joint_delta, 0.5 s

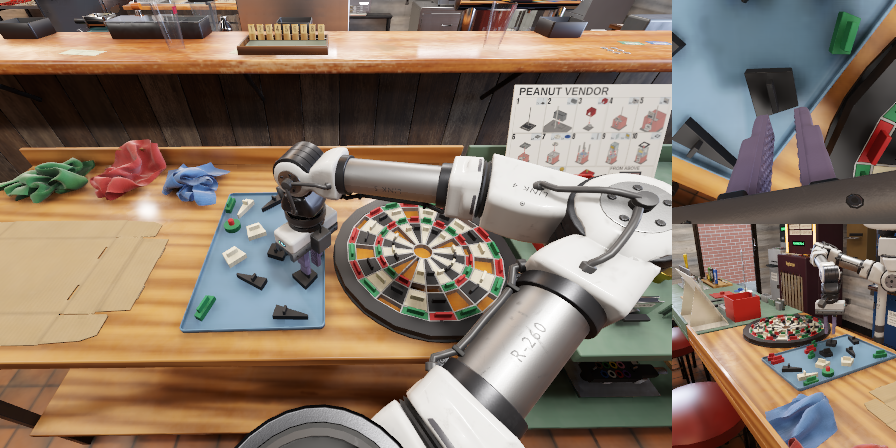R joints 67 108 -87 126 -73 82 19, 621 -13 60, 0 -1 -100, 63 -78 0, 18. Torso joints 590. Base. Camera 251 -11 526, 71 -10 -69, -14 -99 0

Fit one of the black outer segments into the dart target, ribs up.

R475500491490499492536500 B500500500
